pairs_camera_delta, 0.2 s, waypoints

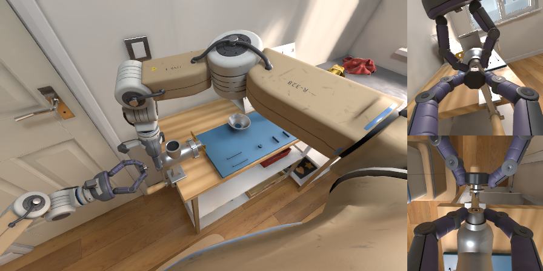R -162 96 562, -7 69 72, -47 -66 58, 17, tips 0 -16 145, 0 18 146. L -210 117 547, 87 -36 32, 47 81 -34, 23, tips 0 19 145, 0 -20 146. Base. Head -29 49. Camera 623, 0 -66 -75

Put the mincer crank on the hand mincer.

R: position x=+0 y=-1 z=-1 grip=-15 thumb thumb_x=+0 thumb_y=+23 thumb_z=-11 index index_x=+0 index_y=-34 index_z=-18 | L: position x=+0 y=+1 z=+0 grip=-15 thumb thumb_x=+0 thumb_y=-24 thumb_z=-11 index index_x=+0 index_y=+35 index_z=-18 | base forward=+0 left=+0 turn_left=+0.0
